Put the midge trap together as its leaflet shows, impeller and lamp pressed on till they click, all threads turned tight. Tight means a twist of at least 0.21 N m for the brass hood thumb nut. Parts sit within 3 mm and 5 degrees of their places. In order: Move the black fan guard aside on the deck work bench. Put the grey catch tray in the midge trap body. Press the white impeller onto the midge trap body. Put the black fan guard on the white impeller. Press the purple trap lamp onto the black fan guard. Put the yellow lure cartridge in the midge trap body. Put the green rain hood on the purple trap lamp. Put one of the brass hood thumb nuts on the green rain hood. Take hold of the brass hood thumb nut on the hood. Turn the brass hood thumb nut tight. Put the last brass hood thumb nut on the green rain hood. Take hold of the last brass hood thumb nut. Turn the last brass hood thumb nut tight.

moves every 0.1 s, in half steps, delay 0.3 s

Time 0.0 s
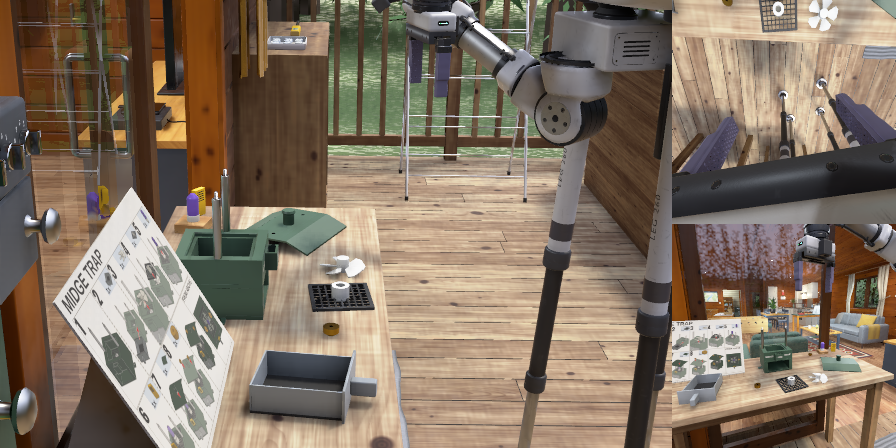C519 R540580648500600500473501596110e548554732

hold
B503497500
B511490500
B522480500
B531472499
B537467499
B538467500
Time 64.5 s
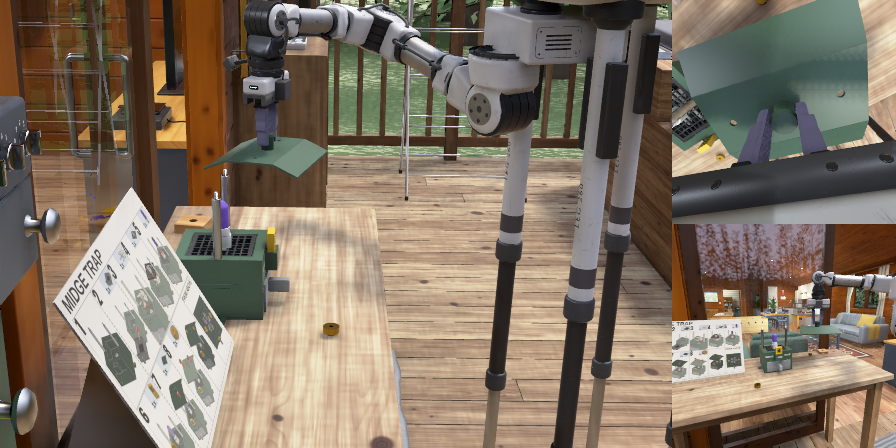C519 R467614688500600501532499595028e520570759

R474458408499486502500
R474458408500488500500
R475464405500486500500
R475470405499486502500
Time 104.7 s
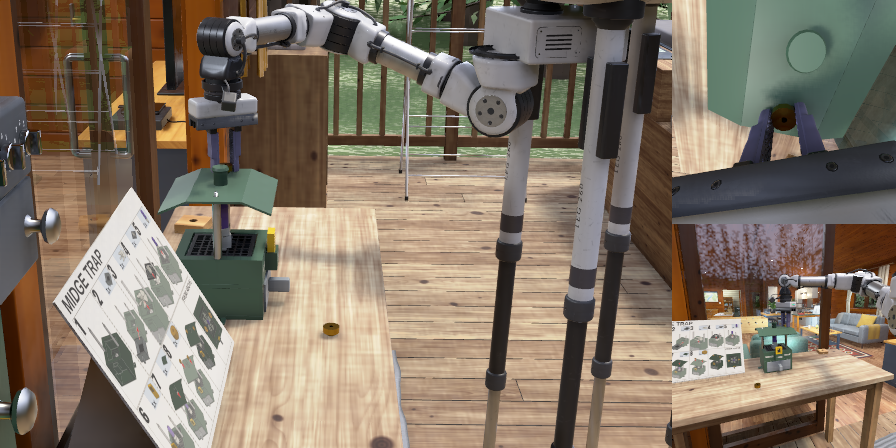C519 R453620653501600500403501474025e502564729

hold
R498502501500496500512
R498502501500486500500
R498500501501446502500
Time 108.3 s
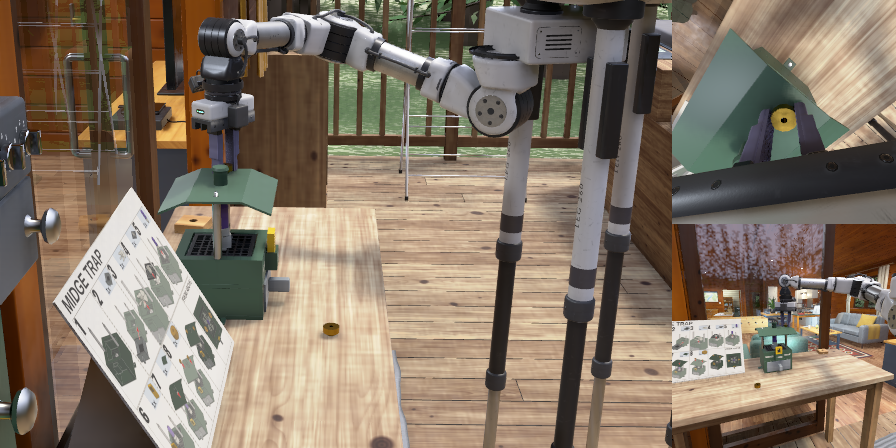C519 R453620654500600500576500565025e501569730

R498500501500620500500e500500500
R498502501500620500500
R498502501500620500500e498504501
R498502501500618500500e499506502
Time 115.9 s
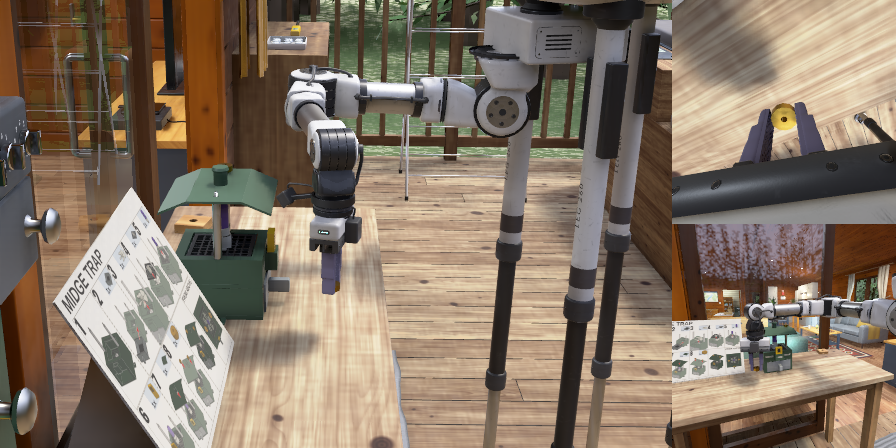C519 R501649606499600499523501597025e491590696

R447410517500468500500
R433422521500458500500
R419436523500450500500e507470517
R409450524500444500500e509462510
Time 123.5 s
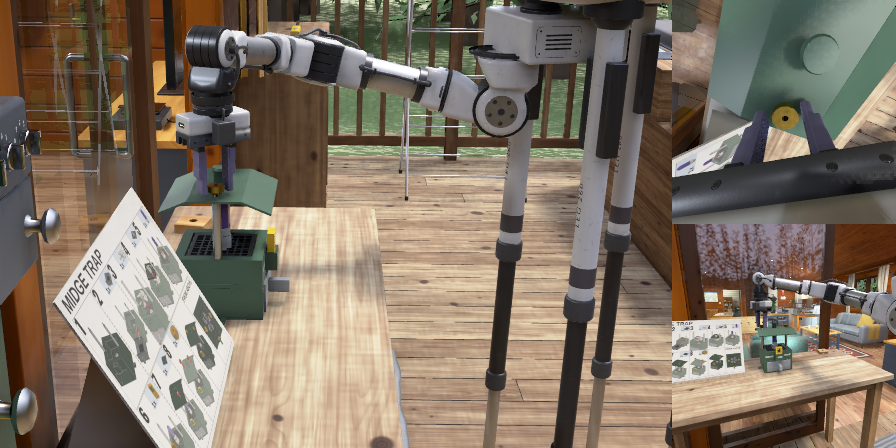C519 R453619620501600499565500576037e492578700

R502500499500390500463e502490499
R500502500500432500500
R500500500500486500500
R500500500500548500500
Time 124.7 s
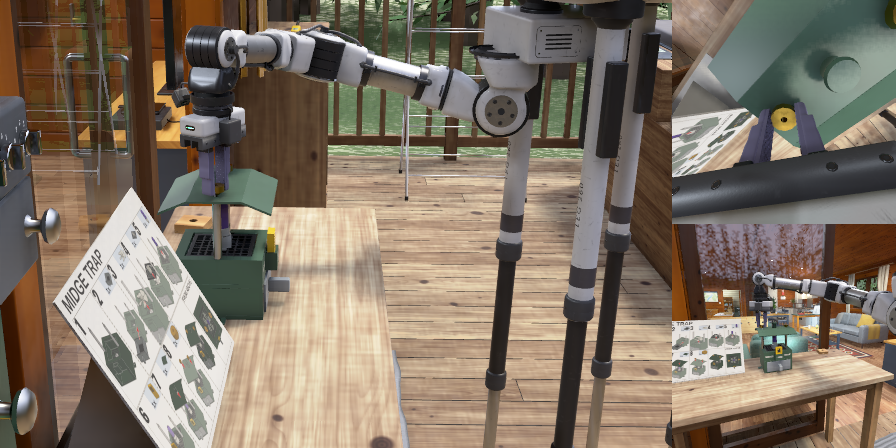C519 R453619621501600500570500571025e493574700

R499500496500620500500
R499500496498620501500
R499500496498620501500e508476498
R499500496500620500500
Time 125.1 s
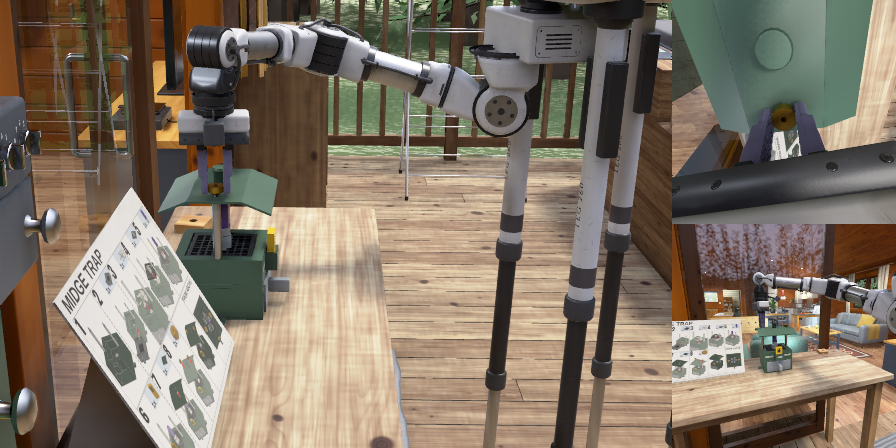C519 R453619621500600500599500489025e494571700

R499500496500620500500
R499500496498620501500
R499500496500620500500e503492497
R497500497500620500500e499502496
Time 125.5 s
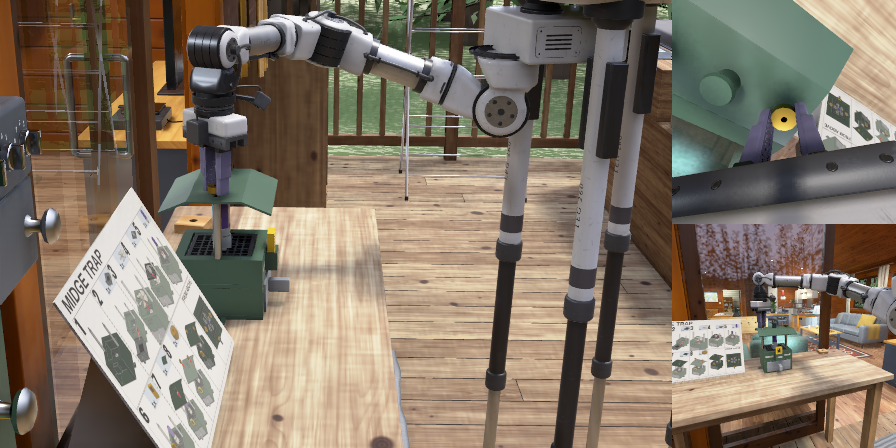C519 R453619621500600500553500415025e496566700

R497500497498620501500
R497500497500620500500e499504498
R499500498500620500500
R499500498498620501500e502496499
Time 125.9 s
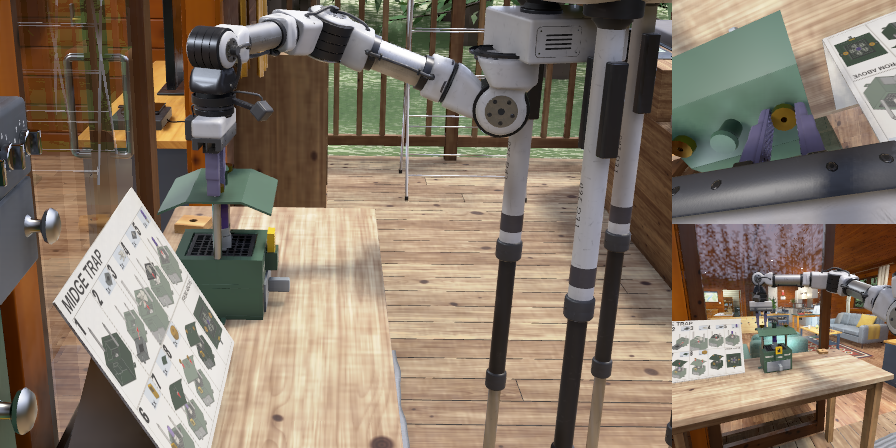C519 R453619620500600501457501410025e496564699

R499500498500610500500
R499500498500568500500
R499500498498526501500
hold
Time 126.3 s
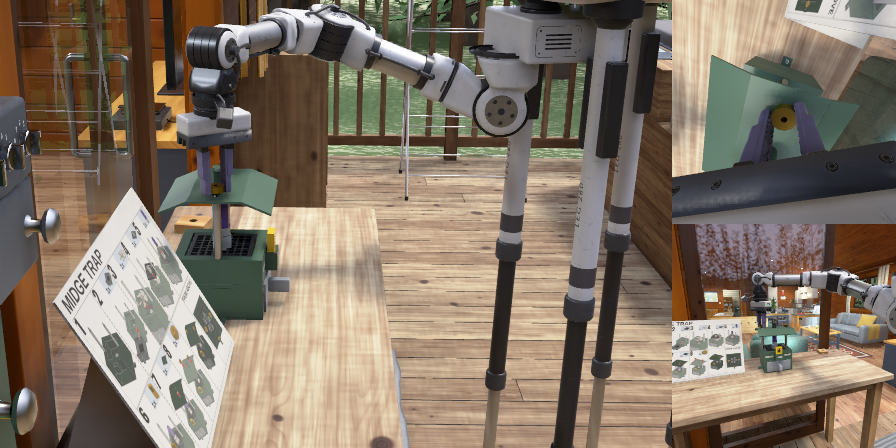C519 R453619620500600501406501466025e497564699

hold
R499500498500496500512
R499500498500486500500
R499500498498446501500
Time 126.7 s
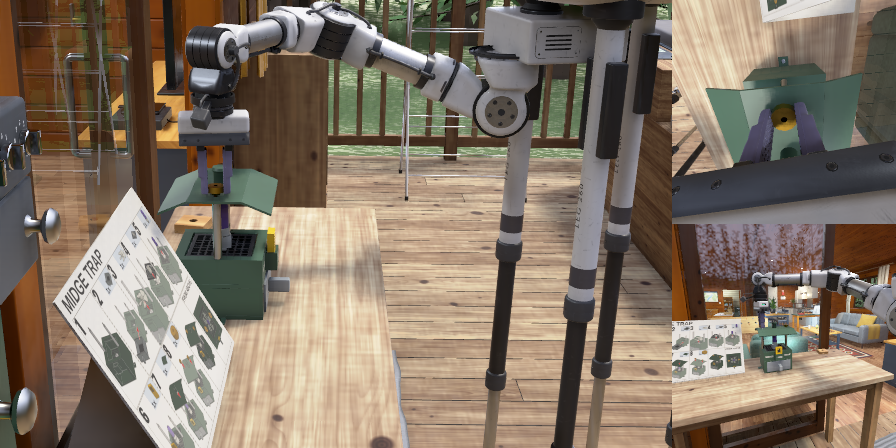C519 R453619620500600501401500487025e497563699

R499500498498404501500
R499500498500384500500
R498500501501380502500
R498500501501380502500
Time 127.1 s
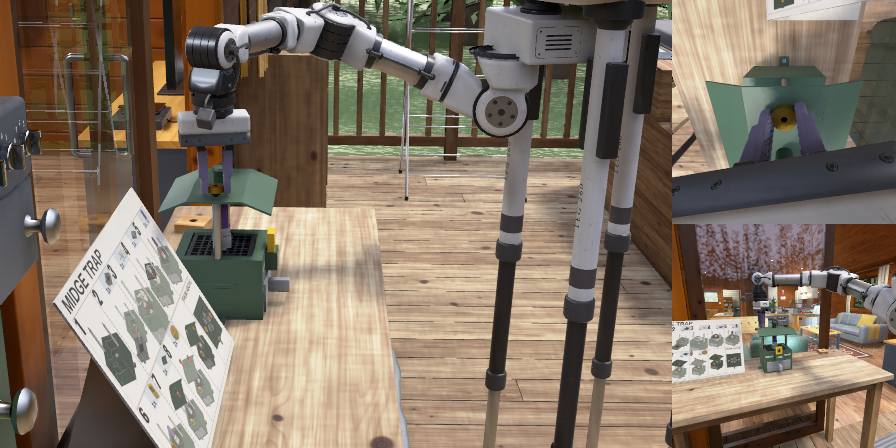C519 R453619620500600500408500460032e496565699

R501500502500382500500
R500502500500382500500
R500500500500380500500
R500500500500380500500
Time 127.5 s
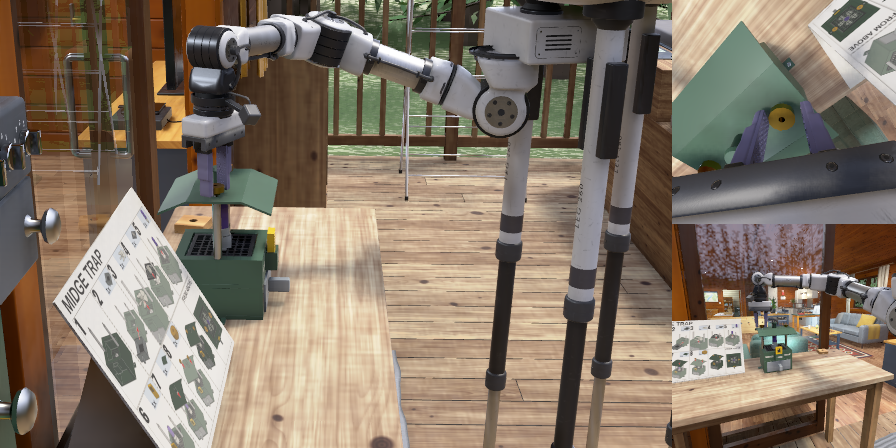C519 R453619620499600501474500403037e495569700

R500500500500382500500
R498500501501382502500
R500500500500382500500
R500500500500380500500
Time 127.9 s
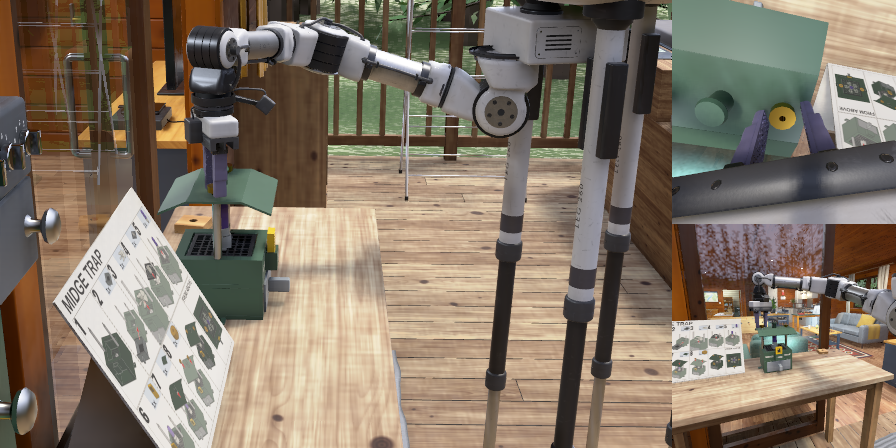C519 R453619620500600500560500420037e494572700

R500500500500380500500
R500502500500382500500
R500500500500382500500
R500500500500380500500
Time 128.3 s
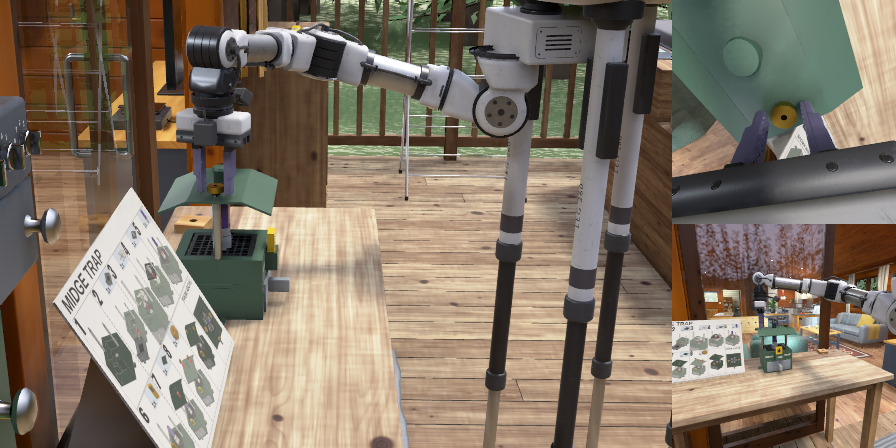C519 R453619620500600499600500497037e493575700

R500500500500380500500
R500500500500382500500
R500500500501382502500
R500500500501380502500
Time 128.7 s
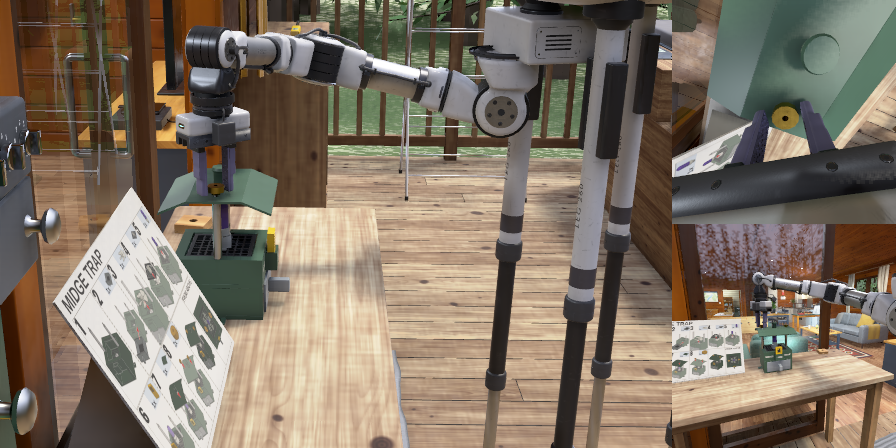C519 R453619620501600499565500576037e492578700

R500500500500388500463
R500500500500434500500
R502500499500488500500e502486501
R502500499500548500500e505474505
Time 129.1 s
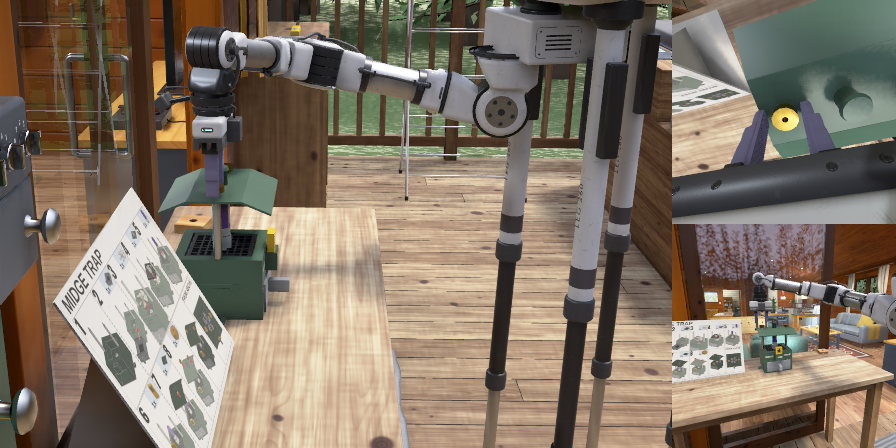C519 R453619620500600500482500598037e492579699

R500500500500596500500
R501500498499616498500
R501500498498618499500
R501500498498620501500
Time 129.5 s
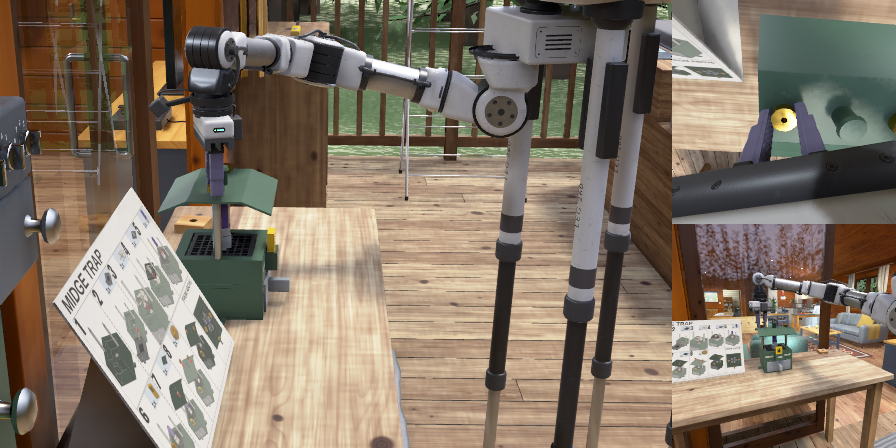C519 R453619620500600500489500599025e493576700

R501500498500620500500
R501500496498620501500
R501500496498620501500
R499500496498618501500e502492499
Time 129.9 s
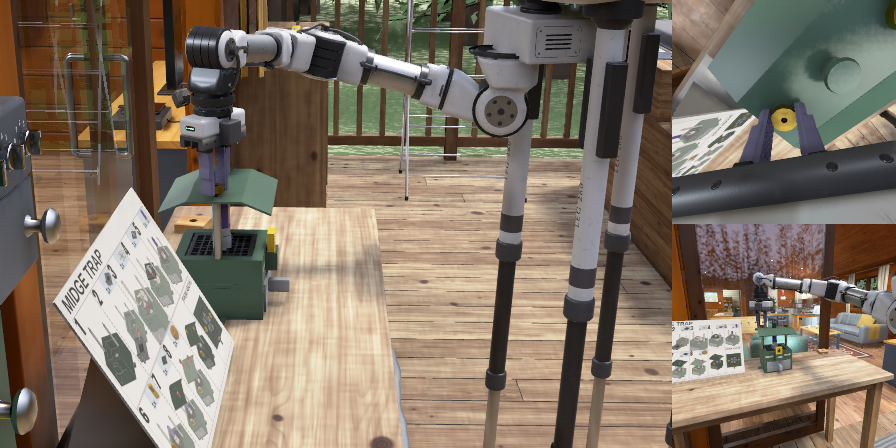C519 R453619621500600500571500571025e494573700

R499500496498618501500
R498500494498620501500
R498500494498620501500
R498500494498620501500
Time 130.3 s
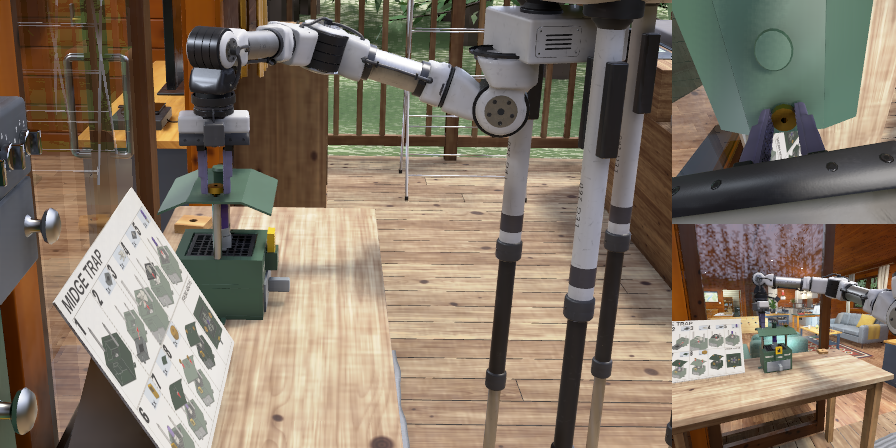C519 R453619621500600500599500490025e494571700

R496500495498620501500
R496500495498620501500
R497500497498620501500
R497500497500620500500e505488496
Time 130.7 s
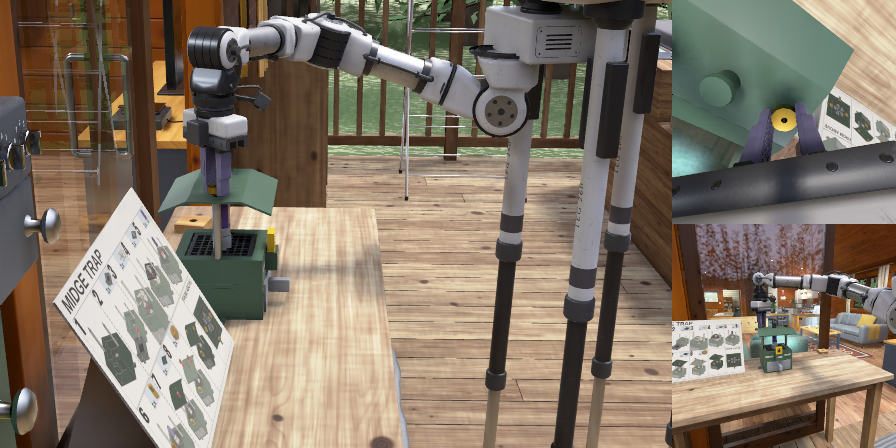C519 R453619621500600500553501415025e496567700

R497500497500620500500e500498494
R497500497498620501500e496510499
R498500499500620500500
R498500499500620500500e503492497
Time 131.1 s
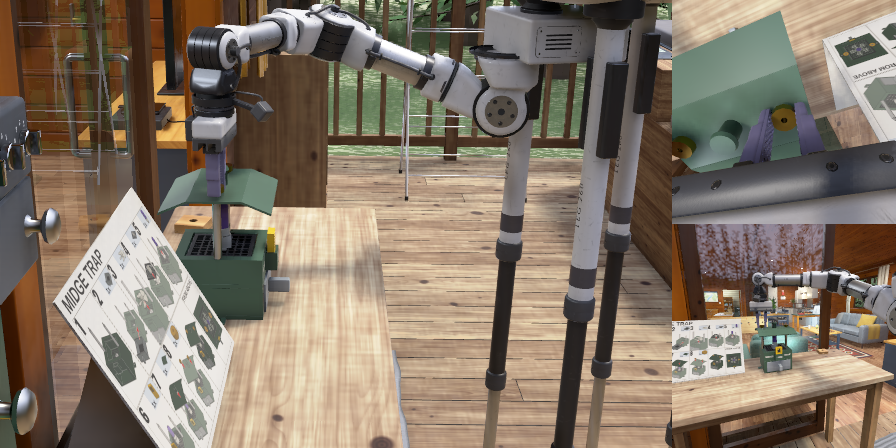C519 R453619620500600501467501406025e496564699

R498500499500610500500
R498500499500568500500
R499500498500526500500
hold
